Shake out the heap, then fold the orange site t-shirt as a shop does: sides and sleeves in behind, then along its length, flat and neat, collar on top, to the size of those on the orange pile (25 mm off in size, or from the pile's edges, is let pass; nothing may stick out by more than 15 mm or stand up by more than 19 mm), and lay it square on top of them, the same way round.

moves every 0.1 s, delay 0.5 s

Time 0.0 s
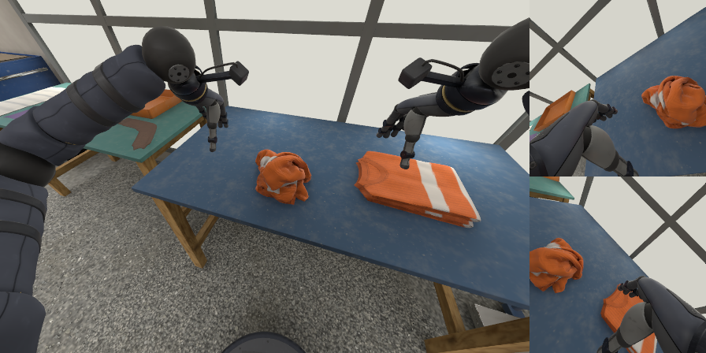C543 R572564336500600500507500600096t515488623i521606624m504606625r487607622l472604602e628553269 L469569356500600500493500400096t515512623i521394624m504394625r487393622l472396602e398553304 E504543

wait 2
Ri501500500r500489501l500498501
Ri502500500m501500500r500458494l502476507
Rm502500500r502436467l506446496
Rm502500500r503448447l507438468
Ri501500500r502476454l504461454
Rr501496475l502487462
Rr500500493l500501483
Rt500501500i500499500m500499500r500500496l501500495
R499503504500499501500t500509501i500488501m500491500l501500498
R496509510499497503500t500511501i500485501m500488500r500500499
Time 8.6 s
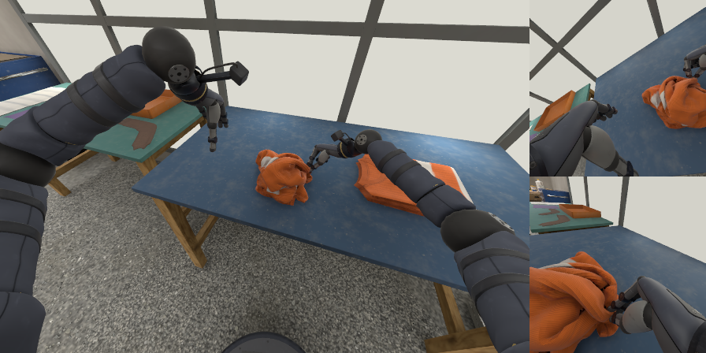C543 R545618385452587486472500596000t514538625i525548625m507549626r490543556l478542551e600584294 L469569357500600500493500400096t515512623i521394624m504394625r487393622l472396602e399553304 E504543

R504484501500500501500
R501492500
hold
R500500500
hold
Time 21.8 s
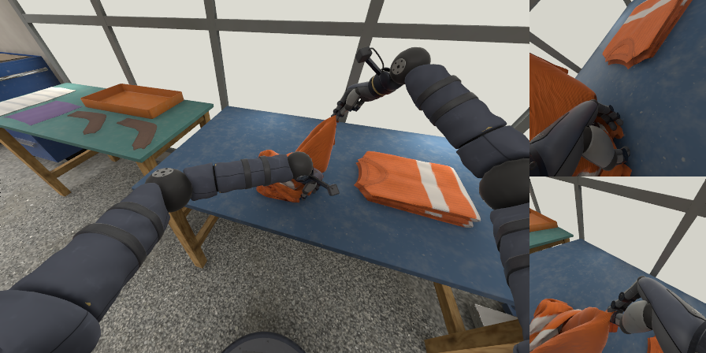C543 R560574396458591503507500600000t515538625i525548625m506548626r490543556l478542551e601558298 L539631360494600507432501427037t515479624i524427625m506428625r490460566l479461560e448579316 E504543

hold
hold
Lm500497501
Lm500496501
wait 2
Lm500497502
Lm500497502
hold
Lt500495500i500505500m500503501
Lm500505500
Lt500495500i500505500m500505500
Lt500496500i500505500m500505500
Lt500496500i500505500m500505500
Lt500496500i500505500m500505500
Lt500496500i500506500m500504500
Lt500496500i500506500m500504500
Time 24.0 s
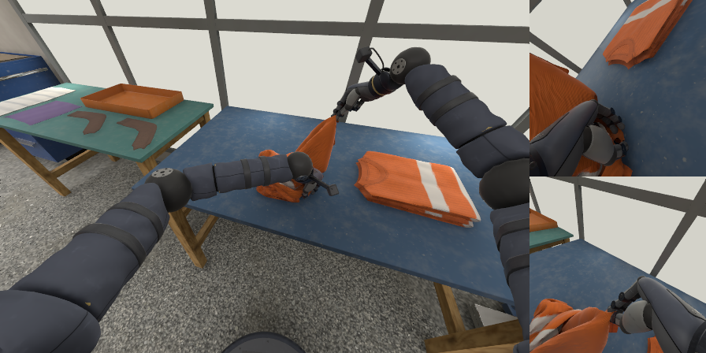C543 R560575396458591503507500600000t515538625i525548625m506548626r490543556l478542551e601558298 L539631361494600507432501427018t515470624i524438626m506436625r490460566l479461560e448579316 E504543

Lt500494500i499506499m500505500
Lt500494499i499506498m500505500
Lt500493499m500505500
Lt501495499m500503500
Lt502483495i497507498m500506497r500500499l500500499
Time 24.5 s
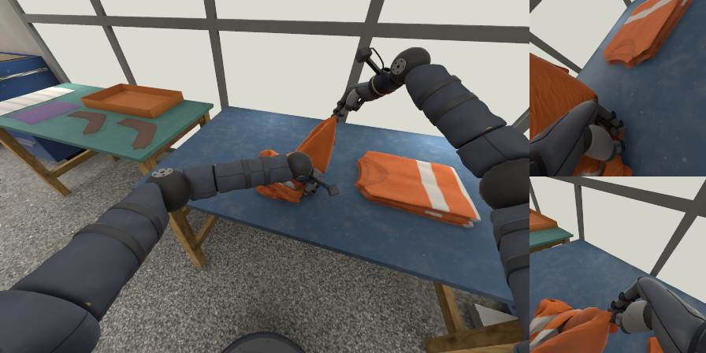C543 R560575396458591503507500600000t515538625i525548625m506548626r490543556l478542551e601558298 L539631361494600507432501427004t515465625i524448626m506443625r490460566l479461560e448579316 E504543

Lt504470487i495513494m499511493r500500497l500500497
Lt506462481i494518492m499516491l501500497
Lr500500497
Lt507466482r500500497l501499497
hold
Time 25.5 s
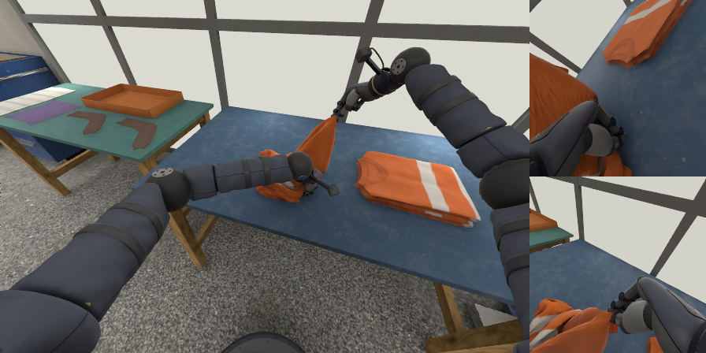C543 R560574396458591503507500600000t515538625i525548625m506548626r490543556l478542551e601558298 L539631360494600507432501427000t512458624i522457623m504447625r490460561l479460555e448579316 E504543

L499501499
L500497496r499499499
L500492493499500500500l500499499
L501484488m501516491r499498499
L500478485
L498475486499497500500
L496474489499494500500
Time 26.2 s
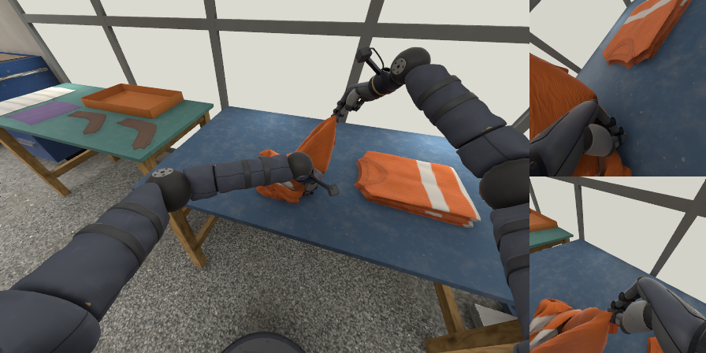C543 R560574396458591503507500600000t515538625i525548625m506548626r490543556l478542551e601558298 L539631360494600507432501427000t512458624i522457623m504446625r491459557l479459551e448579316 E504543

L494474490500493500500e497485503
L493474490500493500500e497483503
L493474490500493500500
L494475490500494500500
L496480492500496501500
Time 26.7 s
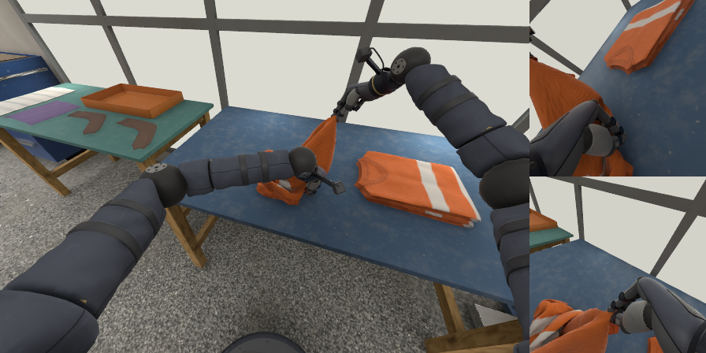C543 R560574396458591503507500600000t515538625i525548625m506548626r490543556l478542551e601558298 L539621354494600505434500425000t513458624i522456623m507446625r490457556l478458551e446575317 E504543

L497486495499497501500
L499493497
L499498499500499500500
hold
hold
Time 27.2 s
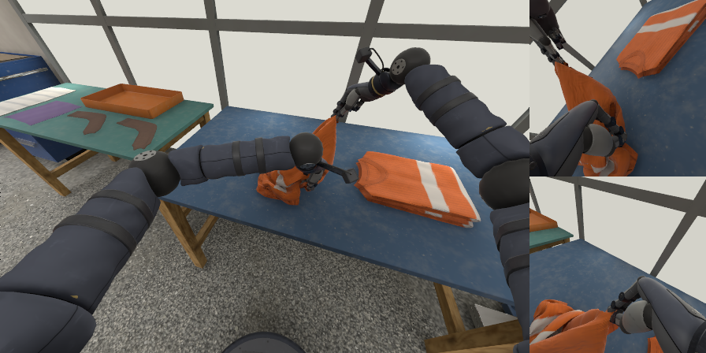C543 R560575396458591503507500600000t515538625i525548625m506548626r490543556l478542551e601558298 L535608348493600505443500418000t513458624i522456623m507446625r490457556l478458551e444567318 E504543

L500500500
hold
hold
hold
hold
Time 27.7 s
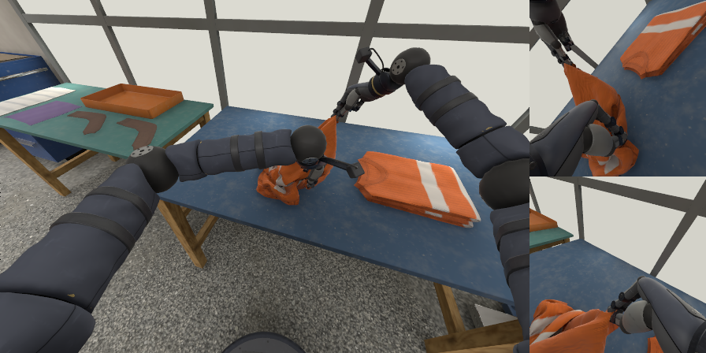C543 R560575396458591503507500600000t515539625i525548625m507549626r490543556l478542551e601558298 L535605347493600504445500416000t513458624i522456623m507446625r490457556l478458551e444567318 E504543

hold
hold
hold
hold
hold
hold
hold
hold
hold
hold
Rt505537482
hold
hold
Rt505537481
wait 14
R500495497501500499500 L496493501500499499500
R499490495502500499500 L492484501501497498500
R499485493503500498500 L486475502502496498500
R498481491504500498500 L482469502502495497500
R499479490504500498500 L481467503502494497500
R499480490504500498500 L481466503502494497500e484483500
R499480490504500498500 L480467503502494497500e482481498
R499480489504501497500e507492495 L480467503502494496500e485484497
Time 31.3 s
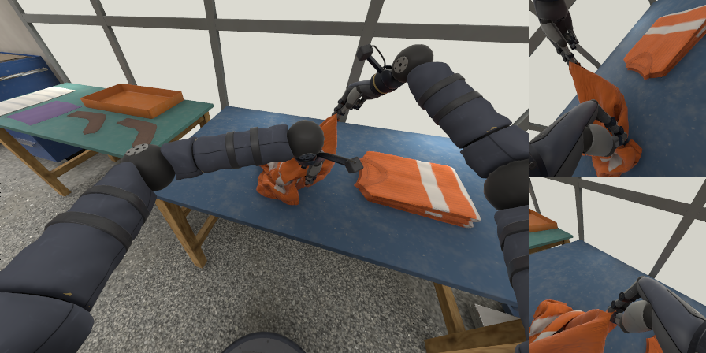C543 R559571394460591505507497600000t515539625i525548625m507549626r490543556l478542551e603557296 L532599348495600506448502414000t513458624i522456623m507446625r490457556l478458551e441564318 E504543

R498480489504501497500e507491494 L479467504502494497500
R498480489504500498500e507491494 L478467505503494497500
R498483488504500498500 L477471505502494497500
R497483488504500498500 L476472506502495497500
R497484487503500498500 L473473507502495496500
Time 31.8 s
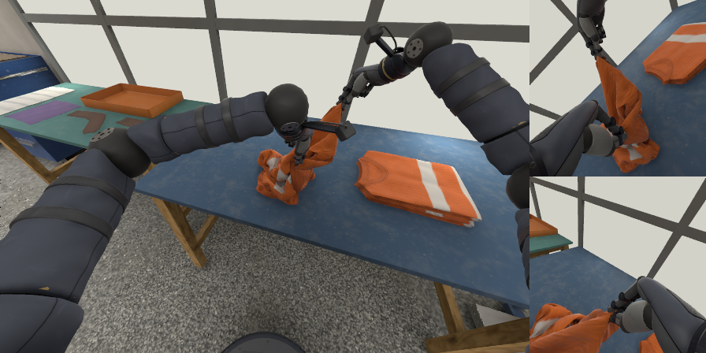C543 R559559388464592514507488599000t515539625i525548625m507549626r490543556l478542551e607554293 L520579350501600510460509409000t513458624i522456623m507446625r490457556l478458551e432556317 E504543

R496484486503500498500 L472474507503496495500
R496484486503500498500 L471475507503496495500
R496485486503500498500 L471476507503496495500
R496486486503500499500 L470477508503497495500
R496487485503500499500 L470477509503497495500
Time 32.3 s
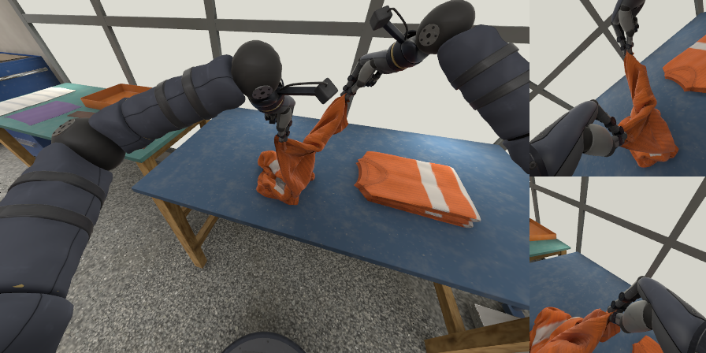C543 R558551383468593520507481598000t515539625i525548625m507549626r490543556l478542551e610550290 L508565353506599514469515406000t513458624i522456623m507446625r490457556l478458551e422550315 E504543

R496487485503501498500 L470477509502497495500
R496486485503501498500 L469478509502497495500
R496486485502500498500 L469479508503496495500e479497488
R496486485502500498500 L469478509503496495500e481495488
R495487485503500499500 L470477509503497495500e482496488
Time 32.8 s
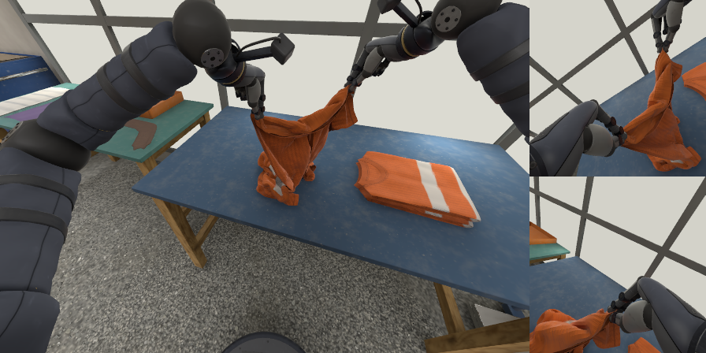C543 R556543375470592525507475597000t515539625i525548625m507549626r490543556l478542551e613548287 L493552358514597520477523405000t513458624i522456623m507446625r490457556l478458551e410549310 E504543

R496487485503500499500 L470478508503497495500
R496487485502500498500e503490494 L469479508503497495500
R496487486502500498500e503490494 L470479508502496495500
R497489488502500499500e501493497 L475483507502497497500
R498492491502501499500 L483487505502498498500
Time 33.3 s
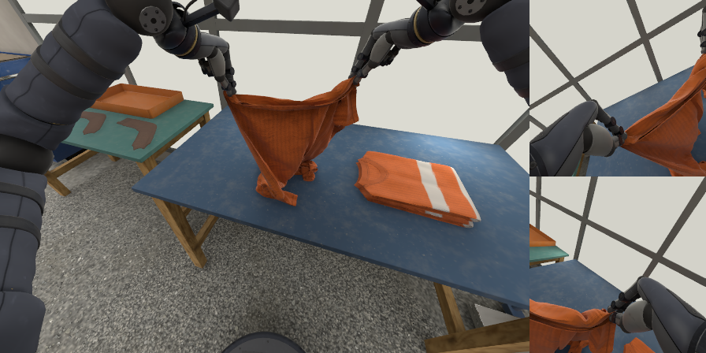C543 R554536368474591531507470595000t515539625i525548625m507549626r490543556l478542551e615545285 L476540363522594526486529406000t513458624i522456623m507446625r490457556l478458551e399547304 E504543

L491494503
R501499499 L497498501
hold
hold
hold
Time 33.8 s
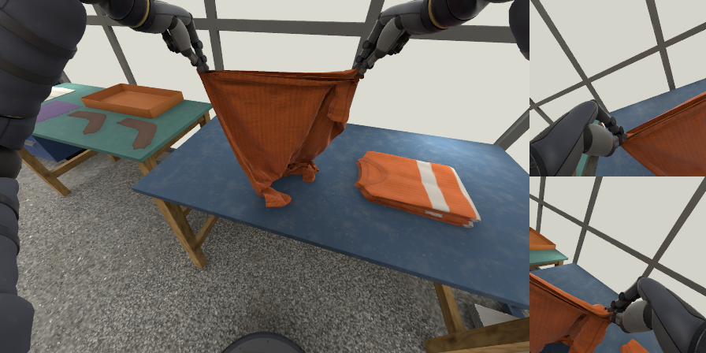C543 R552530361476591535506466594000t515539625i525548625m507549626r490543556l478542551e616541283 L463530367528591531493534406000t513458624i522456623m507446625r490457556l478458551e393547299 E504543

hold
hold
hold
hold
hold
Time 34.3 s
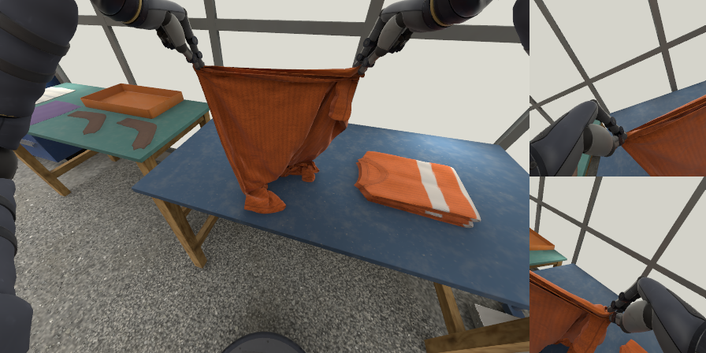C543 R552529361477591535507466594000t515539625i525548625m507549626r490543556l478542551e616541283 L462530367528591531493534406000t513458624i522456623m507446625r490457556l478458551e393546299 E504543

hold
hold
hold
hold
hold
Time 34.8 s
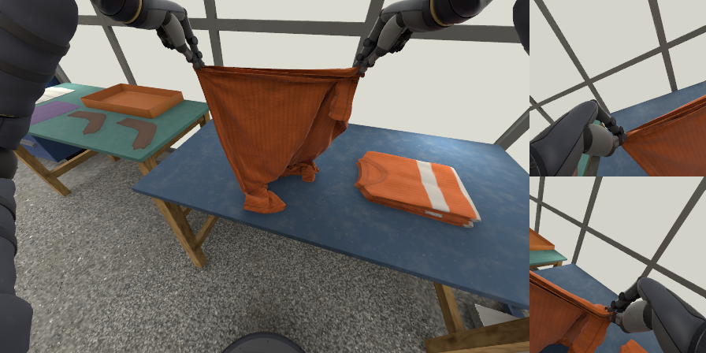C543 R552529361477591535507466594000t515539625i525548625m507549626r490543556l478542551e616541283 L462530367528591531493534406000t513458624i522456623m507446625r490457556l478458551e393546299 E504543

hold
hold
R501499500 L500499500
R501497500e500497500 L500497500e500497500
R501493500e500493500 L499493500e500493500
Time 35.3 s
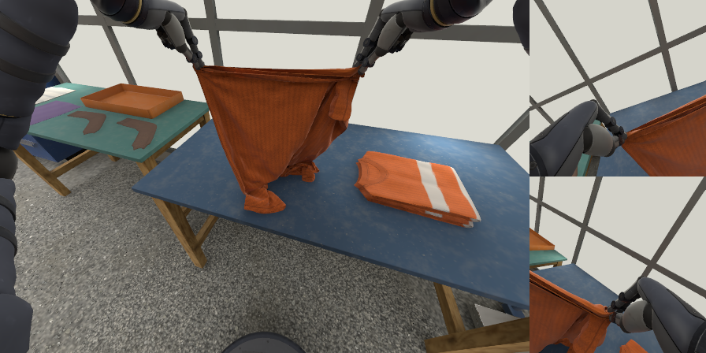C543 R552529361477591535507466594000t515539625i525548625m507549626r490543556l478542551e616541283 L462530367528591531493534406000t513458624i522456623m507446625r490457556l478458551e393546299 E504543

R501489500e501489500 L499489499e500489500
R501485499e501485500 L500485499e500485500
R501482499e501482500 L500482499e500481500
R501479500e500479500 L500479500e500478500
R501475500e499476500 L499475500e500476500
R500472500e498475500 L499472500e502475501
R500476500e499478500 L500475499e502478501
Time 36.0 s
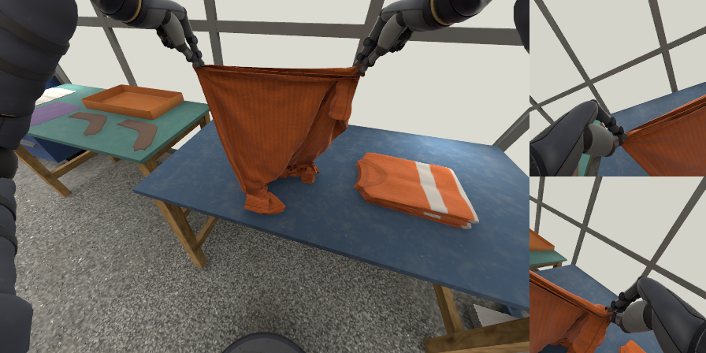C543 R552530361476591535507466594000t515539625i525548625m507549626r490543556l478542551e616540283 L462530367528591531493534406000t513458624i522456623m507446625r490457556l478458551e393546299 E504543

R501480500e500481500 L500480499e501480500
R502482500e501482500 L500482500e500482500
R501479500e500480500 L500479500e500480500
R501479500e500480500 L500480500e500480500
R501480500e500481500 L500481499e499481500
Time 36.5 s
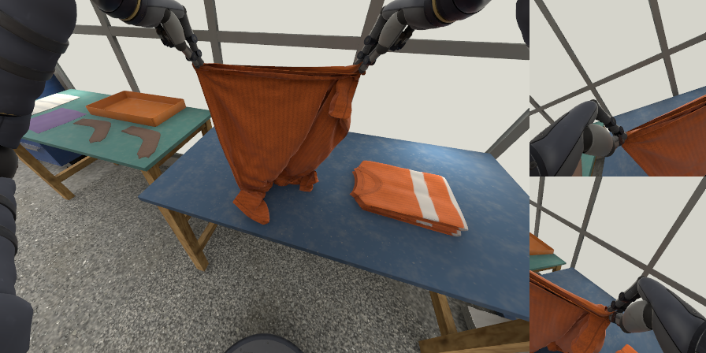C543 R552528361476591535507466594000t515539625i525548625m507549626r490543556l478542551e616539283 L462528367528591531493534406000t513458624i522456623m507446625r490457556l478458551e393544299 E504543

R501480500e501480500 L500480499e499480500
R501479500e501478499 L500478500e500478500
R501479500e501479499 L500479500e499479500
R501478500e500479500 L500479500e499479500
R501477500e500478500 L499478500e500478500
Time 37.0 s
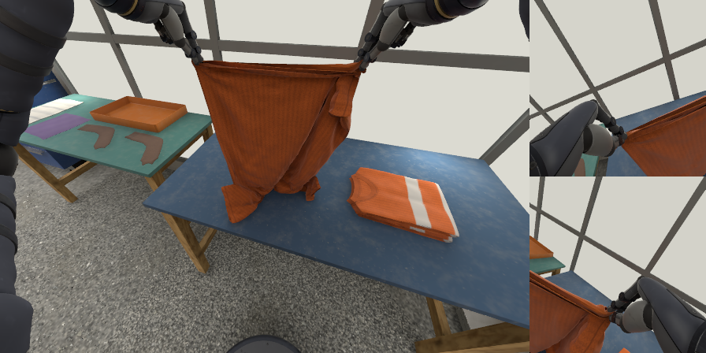C543 R552527361476591535507466594000t515539625i525548625m507549626r490543556l478542551e615539283 L462528367528591531493534406000t513458624i522456623m507446625r490457556l478458551e393544299 E504543

R501479500e500479499 L499479499e499479499
R501482500e501482499 L500482499e499482500
R501481500e501481500 L500481500e500481500
R501478501e500478500 L500478500e500478500
R501479501e500479500 L500479499e500479500
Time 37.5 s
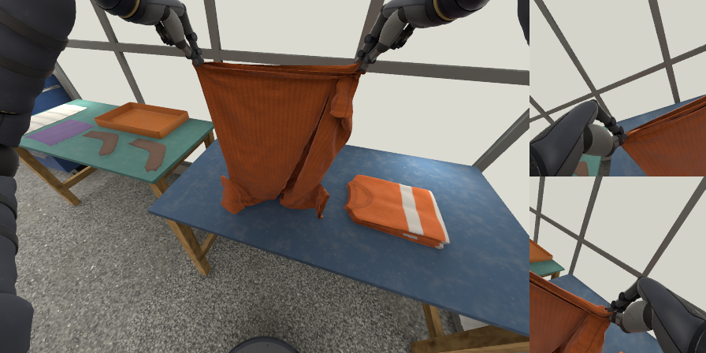C543 R552528361476591535507466594000t515539625i525548625m507549626r490543556l478542551e615540283 L462528367528591531493534406000t513458624i522456623m507446625r490457556l478458551e393546299 E504543

R501479500e500480500 L500479499e500479500
R501478499e500480500 L500479500e500479500
R501480500e501480499 L500480500e500480500
R501480500e501480499 L500481499e500481500
R501480500e500480500 L500480499e500480500
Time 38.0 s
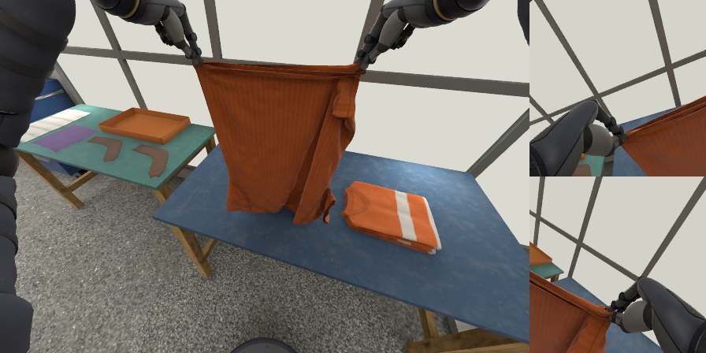C543 R552528361476591535507466594000t515539625i525548625m507549626r490543556l478542551e615540283 L462528367528591531493534406000t513458624i522456623m507446625r490457556l478458551e393546299 E504543

R501480500e500480500 L500480500e500480500
R501480500e500480500 L500480500e500480500
R501479500e500480500 L500480499e500480500
R501480500e500480500 L500480499e500480500
R501480500e501481500 L500481500e499481500
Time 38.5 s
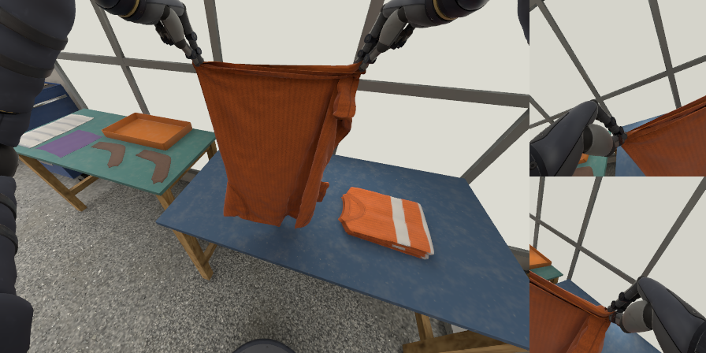C543 R552528361476591535507466594000t515539625i525548625m507549626r490543556l478542551e616539283 L462528367528591531493534406000t513458624i522456623m507446625r490457556l478458551e393544299 E504543

R501480500e501480499 L499480500e499480500
R501480500e501480499 L499480499e499480499
R501483500e501482499 L500483499e499482499
R501487500e502485499 L500487499e498485499
R501491500e502489499 L500491500e498489499
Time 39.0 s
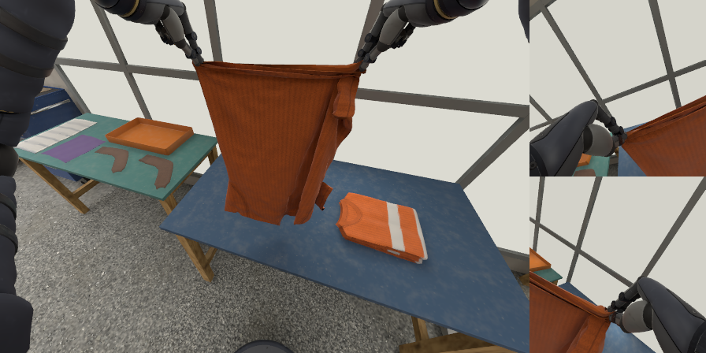C543 R552528361477591535507466594000t515539625i525548625m507549626r490543556l478542551e616539283 L462528367528591531493534406000t513458624i522456623m507446625r490457556l478458551e393544299 E504543

R501495500e501493499 L500495500
Re500499500
hold
hold
hold
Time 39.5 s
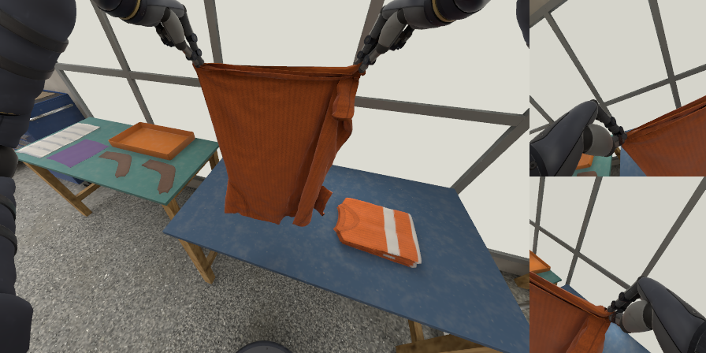C543 R552529361477591535507466594000t515539625i525548625m507549626r490543556l478542551e616541283 L462529367528591531493534406000t513458624i522456623m507446625r490457556l478458551e393546299 E504543

hold
hold
R501499500
hold
hold
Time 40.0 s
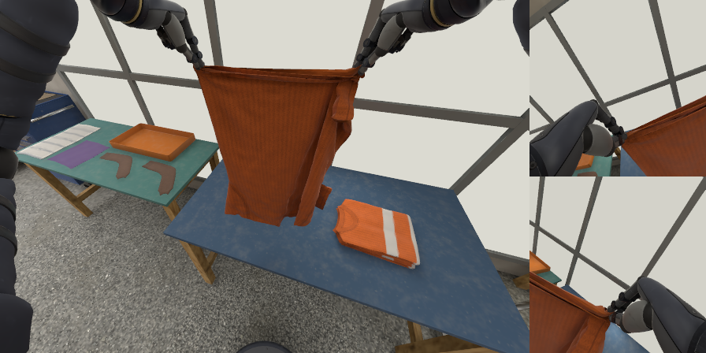C543 R552530361477591535507466594000t515539625i525548625m507549626r490543556l478542551e616541283 L462530367528591531493534406000t513458624i522456623m507446625r490457556l478458551e393546299 E504543

hold
hold
hold
hold
hold
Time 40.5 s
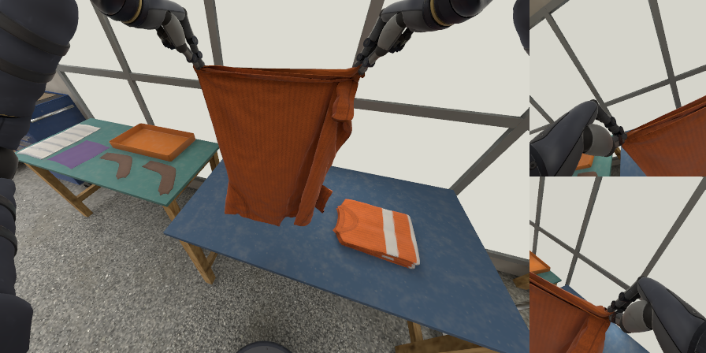C543 R552529361477591535507466594000t515539625i525548625m507549626r490543556l478542551e616541283 L462529367528591531493534406000t513458624i522456623m507446625r490457556l478458551e393546299 E504543

hold
hold
hold
hold
hold
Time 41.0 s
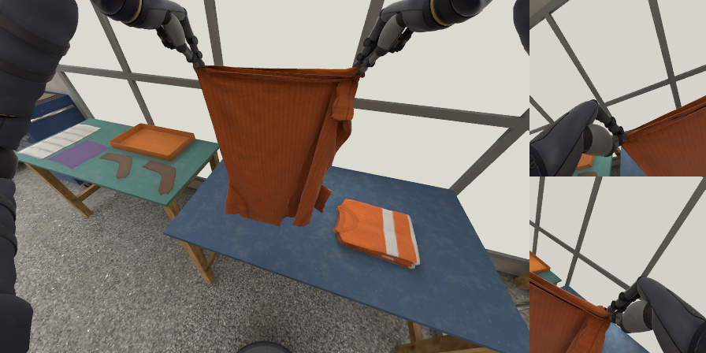C543 R552529361477591535507466594000t515539625i525548625m507549626r490543556l478542551e616541283 L462529367528591531493534406000t513458624i522456623m507446625r490457556l478458551e393546299 E504543

hold
hold
R499508500500499502500 L501496499
R497517500500498505500 L504492499500499501500
R496527500500496509500 L508488499501499502500
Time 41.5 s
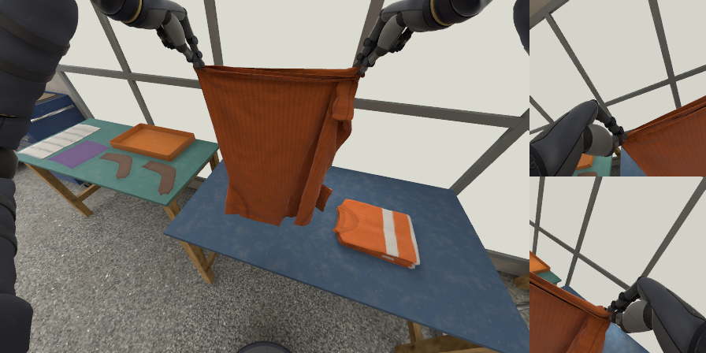C543 R552529361477591535507466594000t515539625i525548625m507549626r490543556l478542551e616541283 L462529367528591531493534406000t513458624i522456623m507446625r490457556l478458551e393546299 E504543

R496535501501496511500 L510486499502499503500
R495539501501496512500 L511484498502498503500
R492538500501495512500e512526487 L511484498501498503500
R488537500501495512500 L511484498501499503500
R485536500500495512500 L511484498502499503500
R482534500499496512500 L512485498502499502500
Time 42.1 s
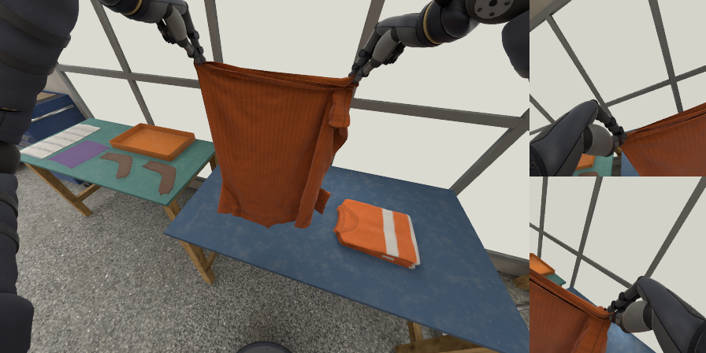C543 R550538361467588534506466594000t515539625i525548625m507549626r490543556l478542551e620550280 L464526367526591532493535407000t513458624i522456623m507446625r490457556l478458551e396543301 E504543

R480532500499496512500 L514486498502499502500
R478530500499497511500 L515488498502499503500
R476529500498497510500 L515488498502499503500
R474528500498497510500 L516489498502499502500
R473528500498497511500 L515489498502499502500
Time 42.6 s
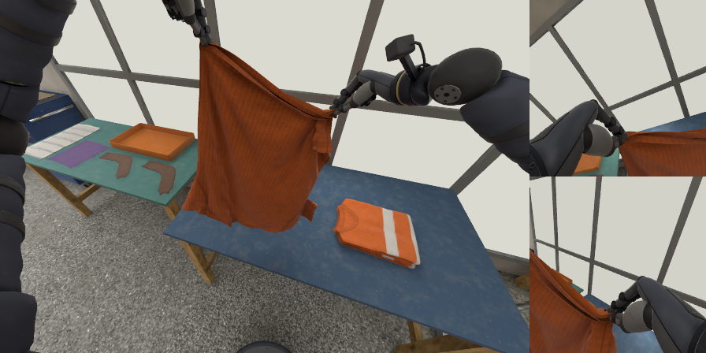C543 R543557361446578531506466594000t515539625i525548625m507549627r490543556l478542551e624563275 L470517366520591536494537407000t513458624i522456623m507446625r490457556l478458551e403535304 E504543

R473527499498497511500 L515489498502499502500e512486501
R474526500499497510500 L515489498502499502500
R479521499499497508500 L513491498502499502500
R485515499499498505500 L509494498
R492507500500499503500 L505496499
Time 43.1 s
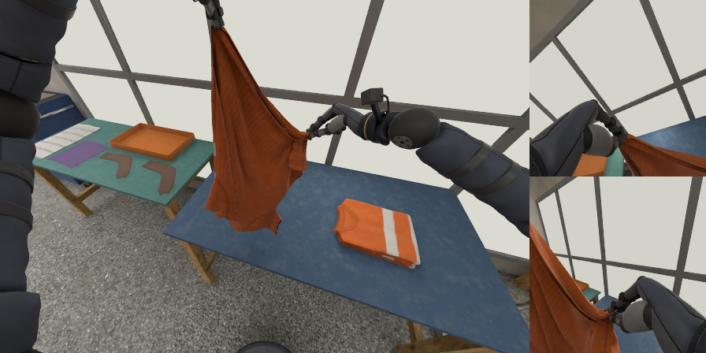C543 R529573361429566525507471595000t515539625i525548625m507549627r490543556l478542551e621575277 L478511366516591539494540409000t513458624i522456623m507446625r490457556l478458551e412529306 E504543

R497502500500500501500
hold
hold
hold
hold
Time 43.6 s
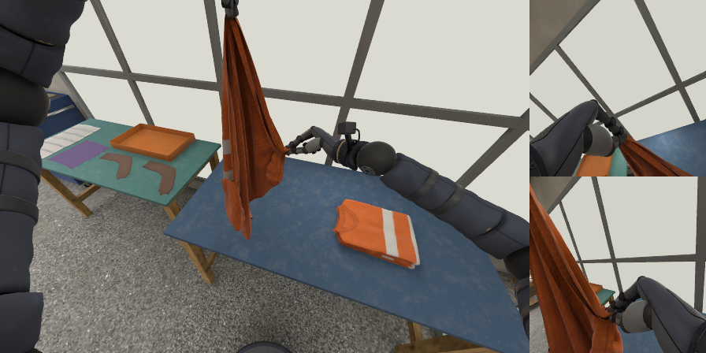C543 R518585361419555520506474596000t515539625i525548625m507549627r490543556l478542551e616585279 L485507365512590541494542410000t513458624i522456623m507446625r490457556l478458551e417525306 E504543

hold
L500499499
hold
hold
hold
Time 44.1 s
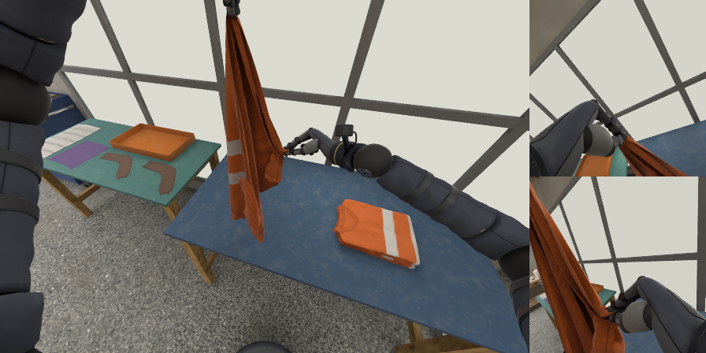C543 R518584361419555520506474596000t515539625i525548625m507549627r490543556l478542551e616585279 L485507365512590541494542410000t513458624i522456623m507446625r490457556l478458551e417525306 E504543

hold
hold
hold
hold
hold
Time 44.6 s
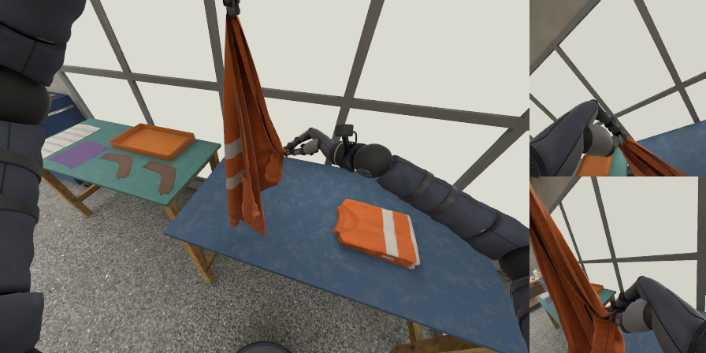C543 R518584361419555520506474596000t515539625i525548625m507549627r490543556l478542551e616585279 L485507365512590541494542410000t513458624i522456623m507446625r490457556l478458551e417525306 E504543

hold
hold
hold
hold
hold
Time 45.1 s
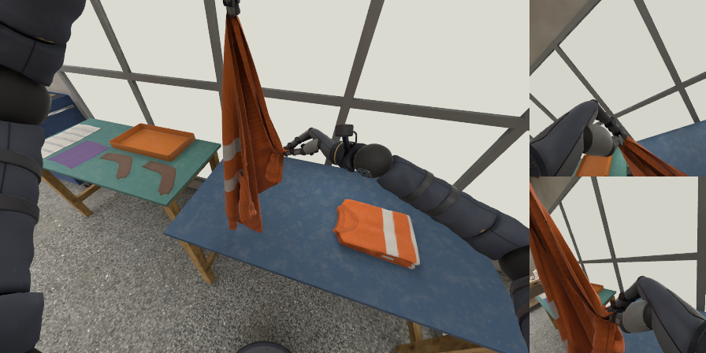C543 R518584361419555520506474596000t515539625i525548625m507549627r490543556l478542551e616585279 L485507365512590541494542410000t513458624i522456623m507446625r490457556l478458551e417525306 E504543

hold
hold
hold
hold
hold
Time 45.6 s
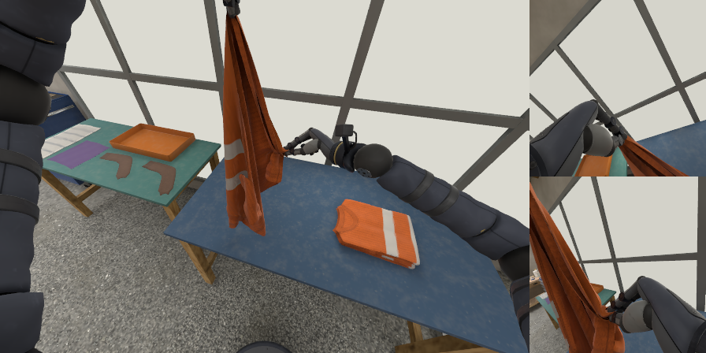C543 R518584361419555520506474596000t515539625i525548625m507549627r490543556l478542551e616585279 L485507365512590541494542410000t513458624i522456623m507446625r490457556l478458551e417525306 E504543

Rt504530486i495489495m498487491r500500501l500500501
Rt501507495i499506500m500507498r500498503l500500503
Rt500482500i500524501m500522499r500499505l501498507
Rt500474500i501530501m500525500r500498508l500498504
Rt500471500i500526499m499521499l500499503
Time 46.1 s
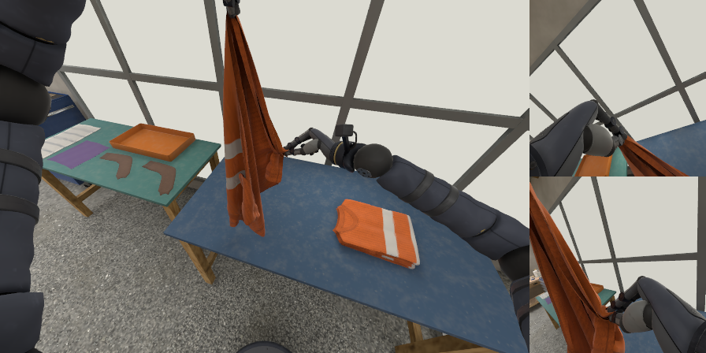C543 R518584361419555520506474596000t515539625i525548625m507549627r490543556l478542551e616585279 L485507365512590541494542410000t513458624i522456623m507446625r490457556l478458551e417525306 E504543

Rt500486500i499513499m500514500r500499505l500500502
Rm500507499r500500502
Ri499500500m500503500
Rt500501500l500500501
hold
